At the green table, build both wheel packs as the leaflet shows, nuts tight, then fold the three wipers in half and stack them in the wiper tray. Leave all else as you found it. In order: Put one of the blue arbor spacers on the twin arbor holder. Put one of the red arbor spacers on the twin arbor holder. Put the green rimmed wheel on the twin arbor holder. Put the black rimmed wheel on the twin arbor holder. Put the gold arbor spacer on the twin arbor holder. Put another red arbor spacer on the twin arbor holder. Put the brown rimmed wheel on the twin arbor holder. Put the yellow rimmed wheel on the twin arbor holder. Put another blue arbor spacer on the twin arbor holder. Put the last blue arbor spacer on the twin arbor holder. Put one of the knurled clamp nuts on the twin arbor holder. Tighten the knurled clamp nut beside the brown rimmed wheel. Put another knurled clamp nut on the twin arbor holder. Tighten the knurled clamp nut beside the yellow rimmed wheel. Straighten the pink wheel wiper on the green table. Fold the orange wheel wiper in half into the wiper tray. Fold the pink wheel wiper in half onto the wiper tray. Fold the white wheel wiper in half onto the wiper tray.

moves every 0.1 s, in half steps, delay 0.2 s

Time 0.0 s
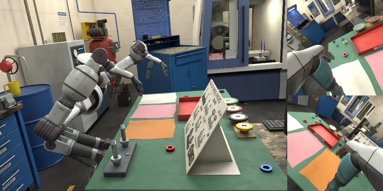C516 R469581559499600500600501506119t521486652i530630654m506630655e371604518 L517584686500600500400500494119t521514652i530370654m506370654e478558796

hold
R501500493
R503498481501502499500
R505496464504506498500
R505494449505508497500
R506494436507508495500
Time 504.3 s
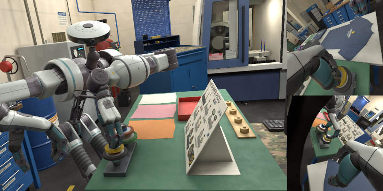C516 R418578395500600500580500560059t521518654i530597655m506597655e324544453 L458599458500600500447500585029t522469653i530421655m506419654e527540563

Lt503466488i499524491m501511496
Lt503464488i499525491m501512496
Lt504463487
hold
hold
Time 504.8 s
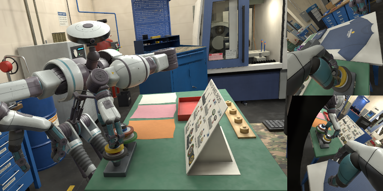C516 R418578395500600500580500560059t521518654i530597655m506597655e324544453 L458599458500600500447500585026t522468653i532423655m506419654e527540563

L503500500500504500500
L503500500500506500500e505490507
L501500501500508500500e506490508
L501500501500508500500e504500504
Re501504499 L501500501500508500500e506506505
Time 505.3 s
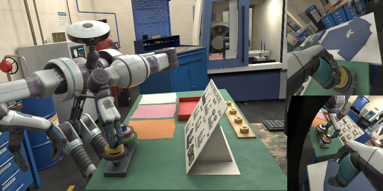C516 R418578395500600500580500560059t521518654i530597655m506597655e323544453 L458598458500600500450500586026t522468653i532423655m506419654e527540563

L503500500500508500500
L501500499500508500500
L501500501500510500500
L500500500500510500500
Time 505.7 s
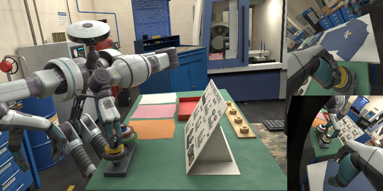C516 R418578395500600500580500560059t521518654i530597655m506597655e324544453 L458599458500600500454500589026t524468653i532422655m506420654e528539564

L500500500500508500500
L500500500500508500500
L500500500500510500500
L500500500500510500500t499464486i497525490m501511495
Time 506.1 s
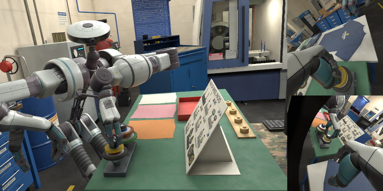C516 R418578396500600500580500560059t521518654i530597655m506597655e324544453 L458598458500600500459500591026t525467653i532422655m506420654e529540565

L500500500500508500500
L501500501500508500500
L501500501500510500500
L501500501500510500500t498464487
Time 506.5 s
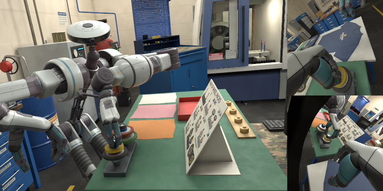C516 R418578395500600500580500560059t521518654i530597655m506597655e324544453 L458599458500600500465500594026t526467653i529422655m506421654e530541566

L501500501501508501500
L503500503501508501500
L503500503500510500500t496464487i501526490
L503500503500510500500
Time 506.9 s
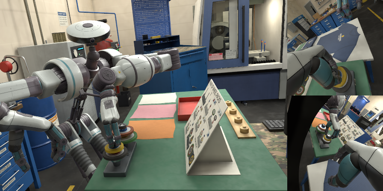C516 R418578395500600500580500560059t521518654i530597655m506597655e323544453 L458599458500600500470500596026t526467653i528421655m506421654e531541567

L501500501500510500500
L501500501500510500500t494464487
L501500501500510500500
L503500500500510500500
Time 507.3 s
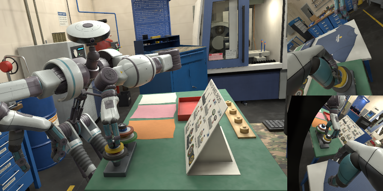C516 R418578396500600500580500560059t521518654i530597655m506597655e324544453 L458599458500600500476500597025t526467653i530422655m506421654e532542568

L503500500500508500500e505492507
L503500500501508499500t493464487e505492507
L503500500501510499500
L503500500500510500500
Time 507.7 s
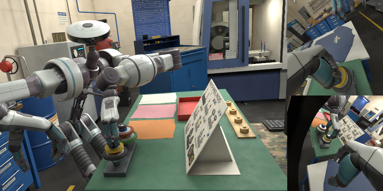C516 R418578396500600500580500560059t521518654i530597655m506597655e323544453 L458598458500600500481500598025t526467653i530422655m506420654e533542569

L504500501500510500500
L504500501500510500500
L503500500500510500500t491465486
L503500500500510500500
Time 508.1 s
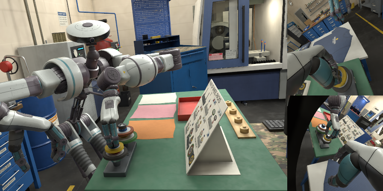C516 R418578395500600500580500560059t521518654i530597655m506597655e323543453 L457598458500600500487500599025t526467653i530422655m506420654e534542570

hold
L504500501500506500500
L504500501500506500500t489465486
hold
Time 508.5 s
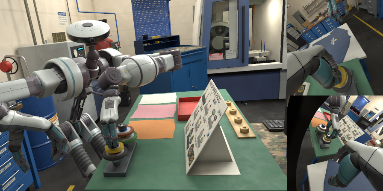C516 R418578396500600500580500560059t521518654i530597655m506597655e323543453 L457599458500600500490500600025t527467653i530422655m505420654e534543570

L504500501500506500500
hold
L504500501500508500500t488465486
hold
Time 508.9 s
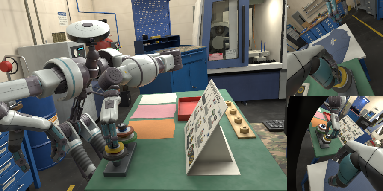C516 R418578395500600500580500560059t521518654i530597655m506597655e323543453 L457599458500600499492501600025t527466653i530422655m505420654e534543571

hold
L506500500501506499500t487465486m502512495
L506500500501508499500
hold
L501500501500498500500t485465486
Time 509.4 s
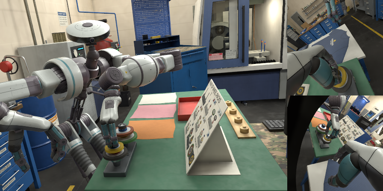C516 R418578395500600500580500560059t521518654i530597655m506597655e323543453 L457599458500600499494501600025t527466653i530422655m505420654e535543571

hold
hold
L503500500
hold
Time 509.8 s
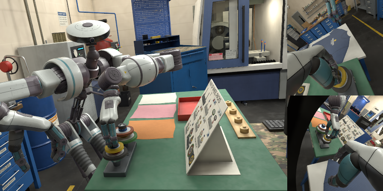C516 R418578395500600500580500560059t521518654i530597655m506597655e323543453 L457599458500600499491501600025t525466653i530422655m506419654e534543570

L503500500500506500500
L504500501500510500500
L504500501500512500500
L504500501500512500500
L504500501500512500500
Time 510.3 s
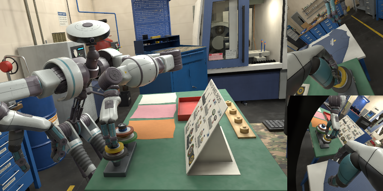C516 R418578395500600500580500560059t521518654i530597655m506597655e323543453 L457599458500600499494501600025t525466653i530422655m506419654e534543571

L504500501500512500500
L504500501500510500500
L511500499500508500500t488466487i500518493m501515495
hold
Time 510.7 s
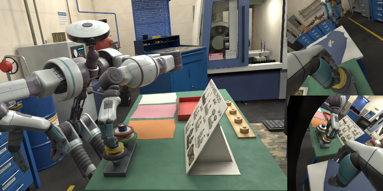C516 R417578395500600500580500560059t521518654i530597655m506597655e323543453 L456599458500600499499501600022t521466653i530428653m506418654e535544571

Li499514494m501516494
L514500499501504499500
hold
L515500498500506500500
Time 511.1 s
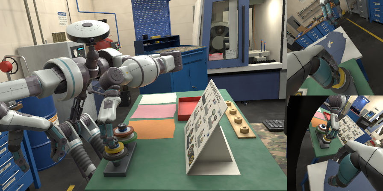C516 R417578396500600500580500560059t521518654i530597655m506597655e323543453 L455599459500600499501501600021t521465653i531429653m507417655e535545571

L517500499500508500500
L517500499500508500500
L515500498501508499500t504466487i499518492m500514495
L515500498501510499500
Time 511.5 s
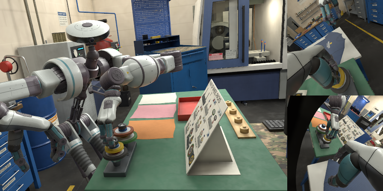C516 R417578396500600500580500560059t521518654i530597655m506597655e323543453 L455599459500600499505501600021t521465653i530429653m507417655e535545572

L514500499500510500500
L514500499500508500500t498469488
L513500501500508500500
L513500501501506499500
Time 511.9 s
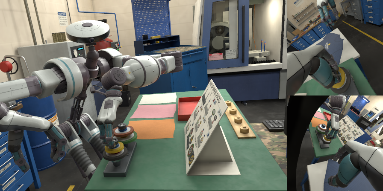C516 R417578395500600500580500560059t521518654i530597655m506597655e323543453 L456599459500600499510501599018t527462652i531429653m506418655e536546572

Lt495470488
hold
hold
L503500500500500500500t493470489
hold
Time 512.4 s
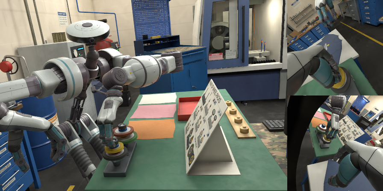C516 R417578395500600500580500560059t521518654i530597655m506597655e323543453 L456599459500600499513501599018t528462652i531428653m506418655e536546573

hold
hold
L500500500500500500500t492470488m501514495
hold
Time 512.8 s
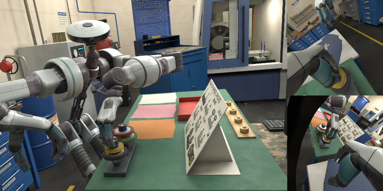C516 R418578396500600500580500560059t521518654i530597655m506597655e324543453 L456599459500600499513501599018t527462652i531429653m506418655e536546573

hold
Li499512495m501515494
hold
Lt496483495i499506498m501509497
Lt500499500i499500500m500501500
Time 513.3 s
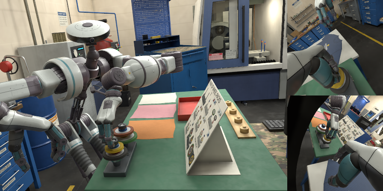C516 R418578396500600500580500560059t521518654i530597655m506597655e323543453 L455599459500600499512501599015t524462652i531434651m505417655e536546572

Lt500501500i500499500m501500500
Li500499500m500499500
Lt500500499i500499500
Li500498500m500499500
Lt499504500i500494500m500496500
Lt497509501i500482502m500492499
Lt496513501i500474503m500491499
